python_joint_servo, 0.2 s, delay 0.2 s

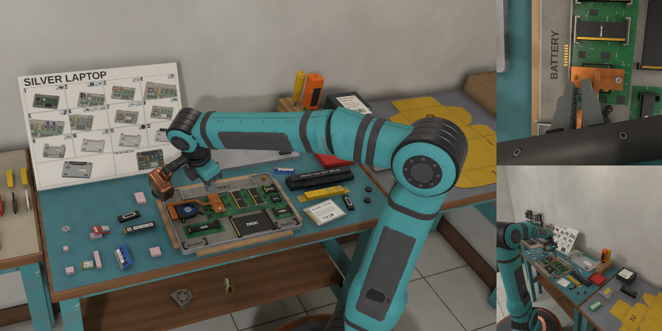R joints -31 -6 118 -19 77 -60, 509 193 61, 4 -34 -94, -99 -13 0, 8. Camera -431 733 994, 65 -45 -62, -50 -86 11
arm.servo_j([-0.550, -0.098, 2.052, -0.325, 1.346, -1.054])
arm.gripper.move(0.008)

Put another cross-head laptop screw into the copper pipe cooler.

arm.servo_j([-0.523, -0.092, 2.075, -0.332, 1.312, -1.068])
arm.gripper.move(0.000)
